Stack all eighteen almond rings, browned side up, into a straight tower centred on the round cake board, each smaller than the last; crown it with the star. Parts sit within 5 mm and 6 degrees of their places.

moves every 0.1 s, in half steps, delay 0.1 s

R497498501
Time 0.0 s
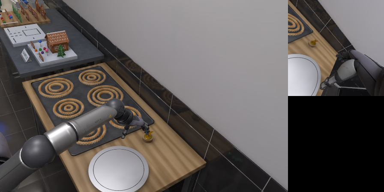C536 R504693447500600500587500550080t513490603i518589604m503590605r489590602e436647377

hold
R497500501
Re503488499
Re503480499
Re504472500
Re504468500
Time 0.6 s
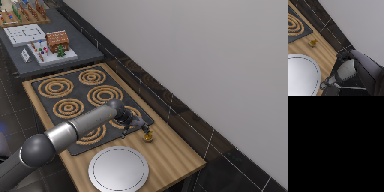C536 R504693447500600500587500550080t513490603i518589604m503590605r489590602e437646377

Re504464500
Re505458502
Re507454503
Re508450506
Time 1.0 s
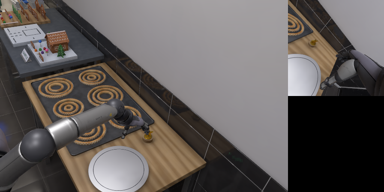C536 R504693447500600500587500550080t513490603i518589604m503590605r489590602e437640377

Re508448506
Re509448509
Re508448510
Re508450512
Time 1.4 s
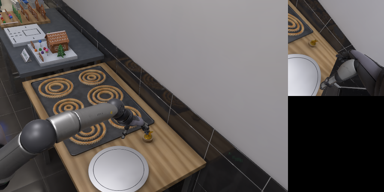C536 R504693447500600500587500550080t513490603i518589604m503590605r489590602e438632378

Re509452515
Re509454515
Re509456515
Re507462514
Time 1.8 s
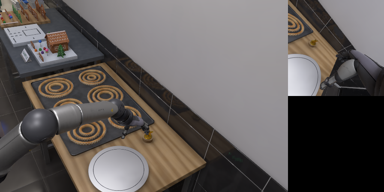C536 R504693447500600500587500550080t513490603i518589604m503590605r489590602e440625380

R497498501e505468513
Re504474511
hold
Re502486505
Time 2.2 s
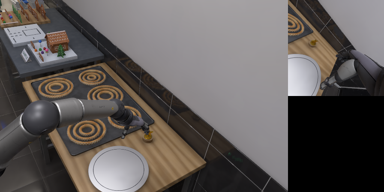C536 R504693447500600500587500550080t513490603i518589604m503590605r489590602e441619382

hold
hold
hold
hold
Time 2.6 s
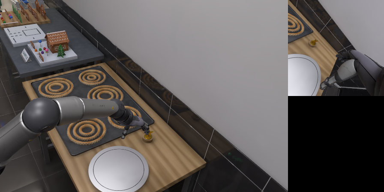C536 R504693447500600500587500550080t513490603i518589604m503590605r489590602e441617382

B500502502
B501511510
B503524522
B504538535
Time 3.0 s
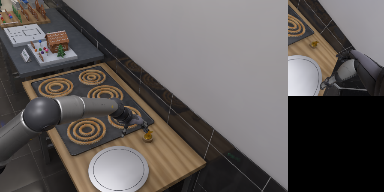C536 R503693451500600501586500551080t513490603i518589604m503590605r489590602e441617385

B505549546
B505557553
B505561557
B504561557
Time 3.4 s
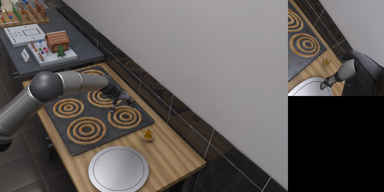C536 R485693493500600500578500563080t513490603i518589604m503590605r489590602e434617414

B504557553
B504550546
B504540537
R502498496 B503526526
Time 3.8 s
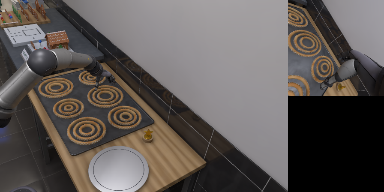C536 R460693532500600500567500574080t513490603i518589604m503590605r489590602e421617448

B501512512
B502507508
B507514515
B513527528
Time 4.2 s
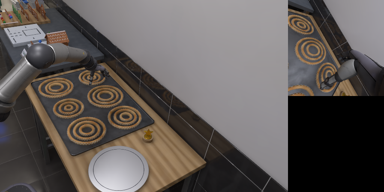C536 R453693541500600500564500577080t513490603i518589604m503590605r489590602e416617459

B518540539
B522550549
B524555555
B524557557
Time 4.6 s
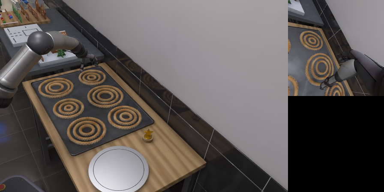C536 R431693575500600500554500584080t513490603i518589604m503590605r489590602e407617484

B523555555
B521551551
B519543544
B515533534
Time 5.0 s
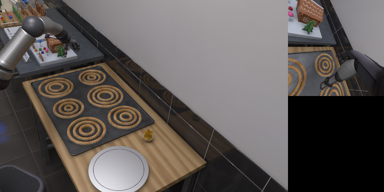C536 R399693612500600500540500592080t513490603i518589604m503590605r489590602e389617518

B509521522
B504509510
hold
hold
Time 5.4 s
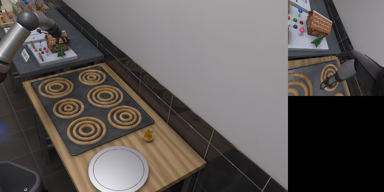C536 R385693623500600500534500594080t513490603i518589604m503590605r489590602e379617533

hold
hold
hold
hold
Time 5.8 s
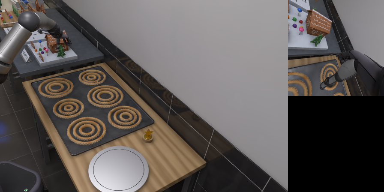C536 R387693623500600500534500594080t513490603i518589604m503590605r489590602e380617533

hold
hold
Ri499500500m500494500r500499500
Ri498500500m500472495r500483501
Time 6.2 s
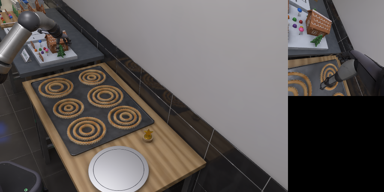C536 R387693623500600500534500594080t513490603i518589604m503589605r489590602e380617533

Ri496500500m501453477r501456489
Ri496500500m502458464r502448464
Rm502477467r502466456
Rm501493482r501488469
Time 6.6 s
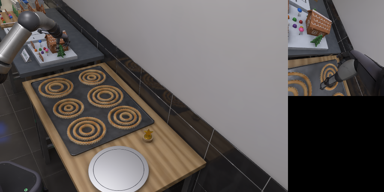C536 R387693623500600500534500594062t513490603i514589604m505540577r491538579e380617533

Rm500498493
Rm500500495r500500495
R499500497t500504501i500496501
R509508491t500509500i500490497
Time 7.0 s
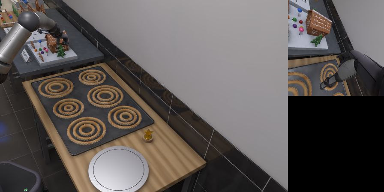C536 R387693623500600500534500594060t513490603i513587604m505537563r491534557e380617533

R519518482500502500500t500511495i500488491r500500499
R533530471500514500500t500513489i500490488
R541540462500528500500t500512488i500491489
R546546457500540500500t501512491i501490494
